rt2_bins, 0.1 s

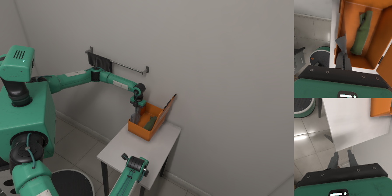R 556 -314 161, 33 27 -90, 69 59 43, 31. L 683 153 165, -1 -1 -100, 62 -79 0, 3. Base. Camera 312 -755 1063, 35 71 -61, 93 -36 10

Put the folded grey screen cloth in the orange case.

0 128 128 128 128 128 128 183 127 128 120 128 128 128 245 128 128 128
